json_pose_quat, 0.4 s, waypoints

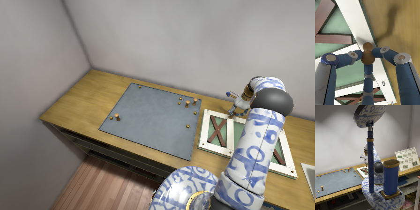R 641 -125 82, 1 2 -100, 62 -79 -1, 21, tips 0 -18 145, 18 7 145, -14 10 145. Base. Camera 12 176 773, 60 21 -78, 33 -94 0
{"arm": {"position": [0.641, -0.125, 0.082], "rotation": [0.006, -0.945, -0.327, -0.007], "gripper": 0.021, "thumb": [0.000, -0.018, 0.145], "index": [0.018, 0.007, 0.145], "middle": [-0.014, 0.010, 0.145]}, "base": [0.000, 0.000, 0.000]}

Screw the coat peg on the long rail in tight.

{"arm": {"position": [0.642, -0.125, 0.084], "rotation": [0.007, -0.946, -0.323, -0.007], "gripper": 0.023, "thumb": [0.000, -0.019, 0.145], "index": [0.020, 0.008, 0.146], "middle": [-0.015, 0.010, 0.145]}}
